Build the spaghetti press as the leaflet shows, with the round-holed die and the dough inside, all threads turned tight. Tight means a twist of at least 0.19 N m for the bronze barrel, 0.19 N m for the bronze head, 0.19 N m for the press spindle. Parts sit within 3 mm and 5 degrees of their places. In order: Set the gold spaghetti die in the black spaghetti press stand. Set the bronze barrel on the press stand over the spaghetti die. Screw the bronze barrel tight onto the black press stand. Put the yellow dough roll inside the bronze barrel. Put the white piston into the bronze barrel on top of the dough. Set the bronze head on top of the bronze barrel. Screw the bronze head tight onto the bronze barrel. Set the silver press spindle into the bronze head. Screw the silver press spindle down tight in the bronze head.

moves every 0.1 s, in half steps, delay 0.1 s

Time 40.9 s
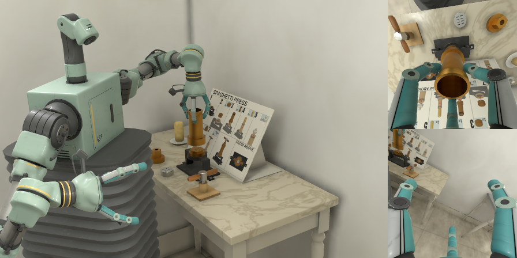C519 R455630518580521556556505417142t500418647i571541647m429541647e367672505 L495644695500600500419501559049t500532646i528484646m472484646e456601751

hold
L496502499
L498512498
L498524498502500502500
L498530498
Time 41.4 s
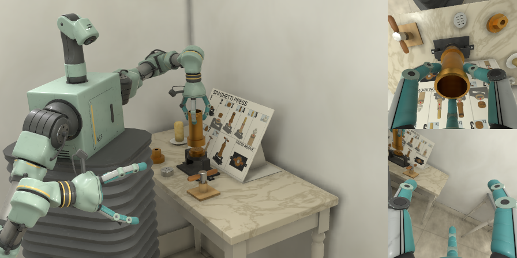C519 R455630518580521556556505417142t500418647i571541647m429541647e367672505 L495646695500600500419500559049t500532646i528484646m472484646e455601751

L498526498
L498518498
L498510498
L496508499
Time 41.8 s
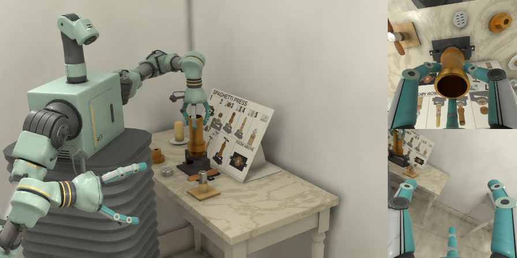C519 R455630518580521556556505417142t500418647i571541647m429541647e367672505 L495651695500600501419499559049t500532646i528484646m472484646e455601751

L496510499
L498510498
L498510498
L498506498500506500500
